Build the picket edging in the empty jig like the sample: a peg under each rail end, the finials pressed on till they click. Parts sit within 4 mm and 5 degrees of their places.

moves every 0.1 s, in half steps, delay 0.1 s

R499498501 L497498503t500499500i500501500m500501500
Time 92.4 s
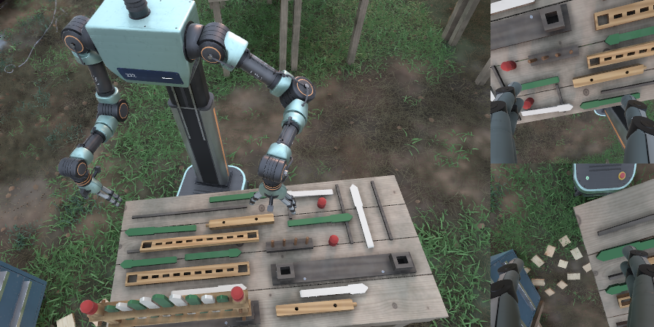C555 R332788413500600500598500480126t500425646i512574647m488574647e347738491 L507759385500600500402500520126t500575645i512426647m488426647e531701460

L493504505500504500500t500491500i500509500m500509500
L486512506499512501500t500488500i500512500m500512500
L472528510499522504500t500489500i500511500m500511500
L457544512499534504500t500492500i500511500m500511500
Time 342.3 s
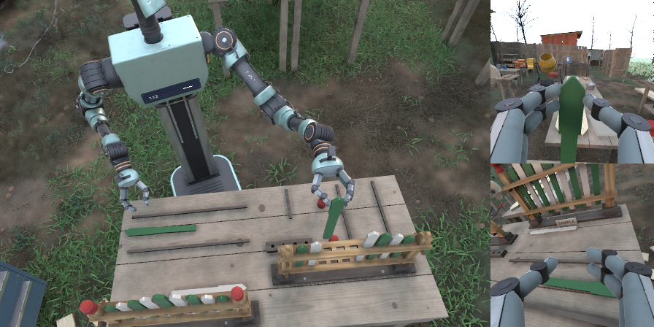C555 R376780400536548420407525473038t500472645i512527646m488526646e310750512 L550703355509499400400500491028t500522644i512477646m488477646e512737476

L503518473
L499520489
L501518499
L500526503501500501500
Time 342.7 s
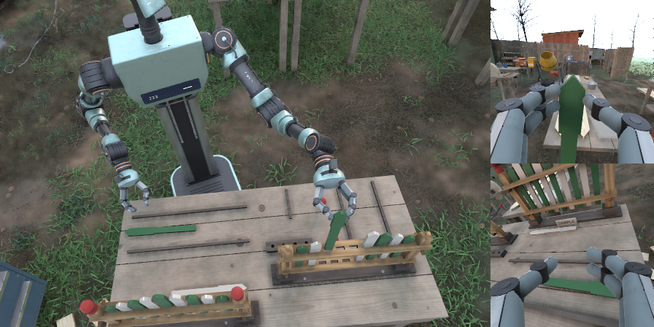C555 R376780399536548420407525473038t500472645i512527646m488526646e310750512 L550707349509499400400500491028t500522644i512477646m488477646e510736473

L500536503
L497556503
L497576503m500518494
L499590501
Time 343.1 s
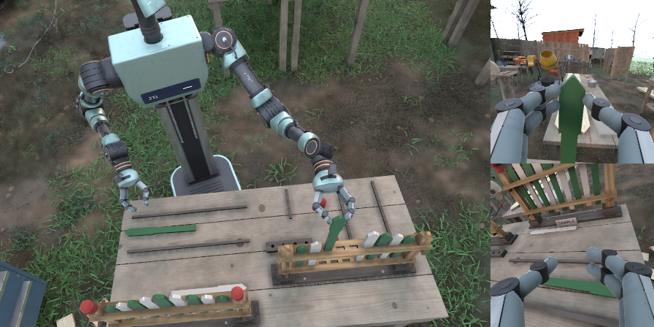C555 R376780400536548420407525473038t500472645i512527646m488526646e310750512 L550714349509500400400499491028t500522644i512477646m488477646e509738475

L499592501
L497586503
L499572504
L500548503
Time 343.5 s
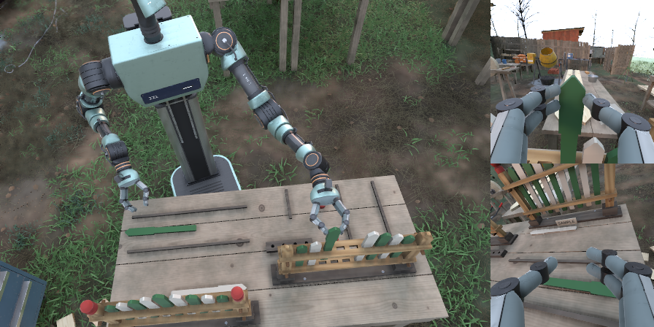C555 R376780399536548420407525473038t500472645i512527646m488526646e310750512 L550736349509500400400499491028t500522644i512477646m488477646e506743477

L499534501
L499524501
L499522501
L499528501
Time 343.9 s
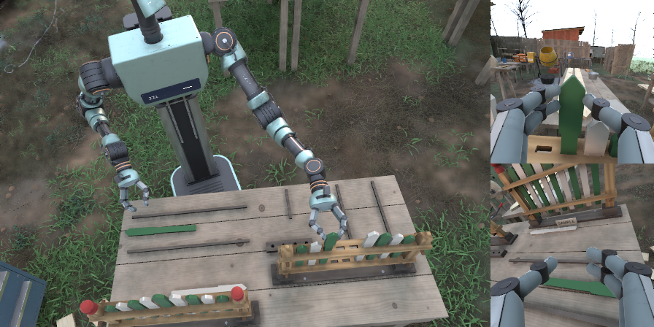C555 R376780399536548420407525473038t500472645i512527646m488526646e310750512 L550743349509500400400499491028t500522644i512477646m488477646e505743477

L499534501
L497528503
L499516504
L500506503
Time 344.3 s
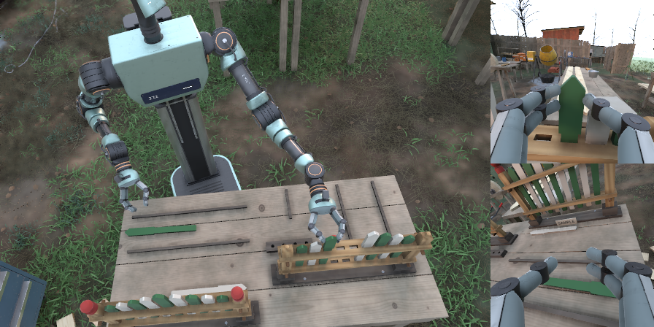C555 R376780399536548420407525473038t500472645i512527646m488526646e310750512 L550749349509500400400499491028t500522644i512477646m488477646e504743476

hold
L499496501
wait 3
Lt500489497i500509498m500509498
Lt500501500i500501500m500501500
Lt500501500i500499500m500499500
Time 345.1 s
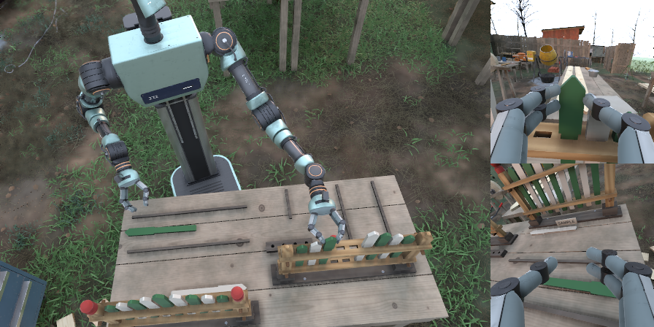C555 R376780399536548420407525473038t500472645i512527646m488526646e310750512 L550750349509500400400499491030t500524645i512477646m488477646e505743476

Lt500502500i500498500m500498500
hold
hold
L497496506
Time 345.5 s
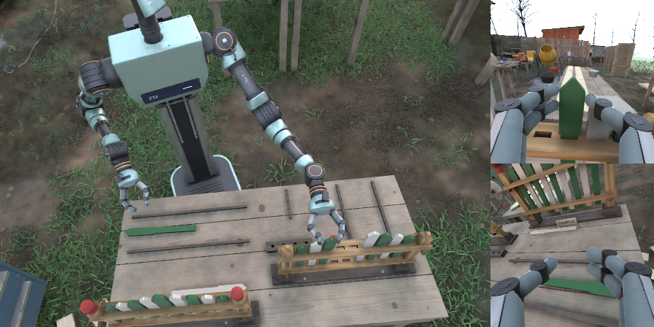C555 R376780399536548420407525473038t500472645i512527646m488526646e310750512 L550750349509500400400499491033t500526645i512475646m488475646e505743476

L498496511
L498496520
L497496530i500499500m500499500
L493494540499500499500t500501500
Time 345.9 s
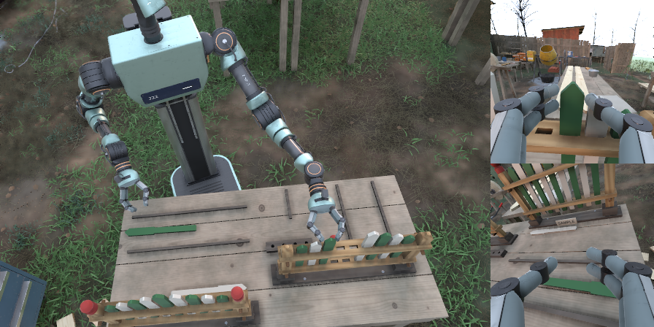C555 R376780399536548420407525473038t500472645i512527646m488526646e310750512 L550750353509500400400499491034t500526645i512475646m488475646e505746480

L490494547500502497500t500502500i500499500
L476500551505508486500i500499500m500499500
L450510546510520468500
L430522542513530453500i500499500
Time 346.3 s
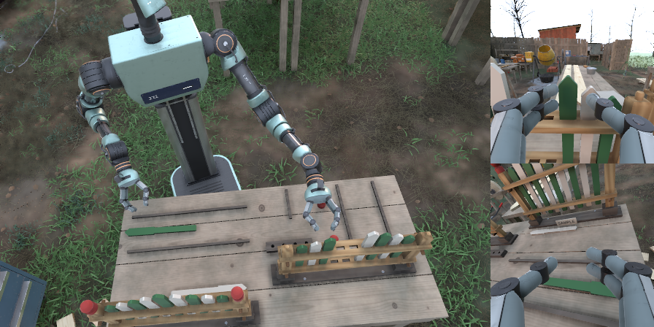C555 R376780400536548420407525473038t500472645i512527646m488526646e310750512 L544751362503503400401511498036t500527645i512474646m488474646e505752491

L422530535516534444500
L424534531514534440500
L428534529513536438500
L432534530511538440500
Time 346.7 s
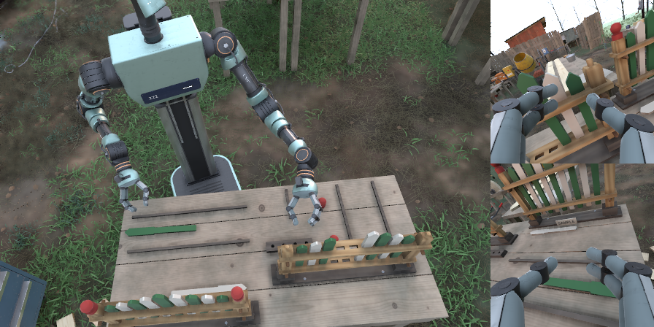C555 R376780399536548420407525473038t500472645i512527646m488526646e310750512 L528758369482517403416550524037t500527645i512473646m488473646e504755497

L438534533510538439500
L441536536507540439500
L445534534506540440500
L448534534504540439500
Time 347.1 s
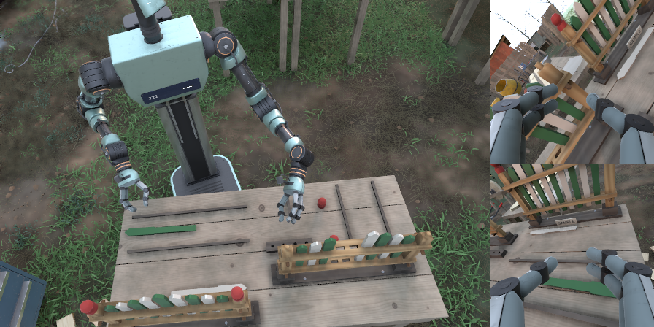C555 R376780400536548420407525473038t500472645i512527646m488526646e310750512 L516766376467533411455577545037t500527645i512473646m488473646e503757500

L452534535503540440500
L454532536501542442500
L458530537501544442500
L463528534501544442500
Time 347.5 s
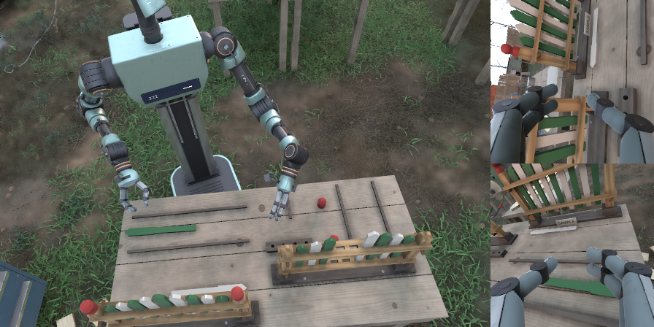C555 R376780399536548420407525473038t500472645i512527646m488526646e310750512 L506774384460550423506585552037t500527645i512473646m488473646e500759501

L466528534500544443500
L468526533499546442500
L472524534499546445500
L473520532499548445500
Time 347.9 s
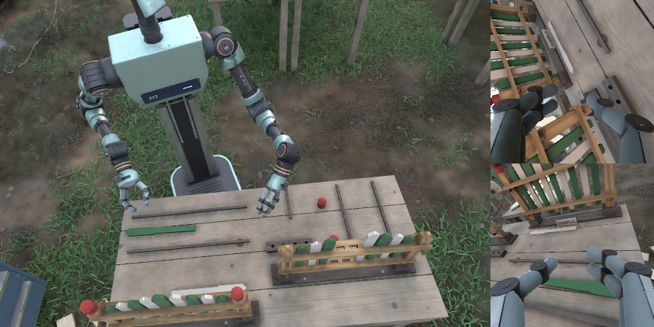C555 R376780399536548420407525473038t500472645i512527646m488526646e310750512 L500780391461566435555573541037t500527645i512473646m488473646e496761501

L476518532501548445500
L480514531502546448500
L483510528500542452500
L486506525501538457500
